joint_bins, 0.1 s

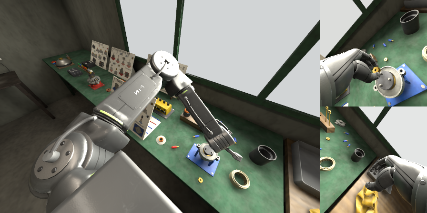R joints 120 91 -119 123 75 -57 26, 452 -361 273, -1 0 -100, 99 17 -1, 31, tips 13 17 105, 20 61 105, 5 61 105, -9 34 55, -18 32 50. L joints 102 14 -124 114 49 -70 118, 470 6 161, 0 0 -100, -100 -4 0, 13, tips 13 -27 104, 20 -53 105, 5 -53 105, -8 -35 47, -18 -35 43. Torso joints 748. Base. Camera 116 50 661, 55 45 -70, 64 -77 0

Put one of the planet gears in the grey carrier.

128 128 128 128 128 128 128 96 128 128 128 128 128 128 128 128 128 128 128 128 128 128 128 126 128 127 128 126 128 130 1 128 128 128 128 128 128 128 128 128 128 128 128 128 128 128 128 128 128 128
